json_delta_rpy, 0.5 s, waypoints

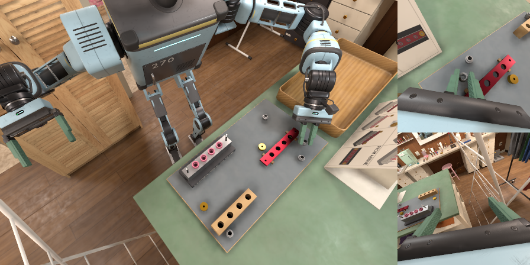R 363 -456 249, 87 12 -48, 9 -99 -8, 110. L 609 271 53, 53 -38 -76, -59 -81 0, 21. Base. Camera 761 -202 702, -48 20 -85, 46 89 -5

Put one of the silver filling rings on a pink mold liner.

{"right": {"position": {"x": -0.1, "y": -0.2, "z": -0.1}}, "left": {"position": {"x": -24.3, "y": -98.6, "z": 35.9}, "rotation": {"roll": 0.0, "pitch": -0.1, "yaw": -1.5}, "grip": 0.00}}
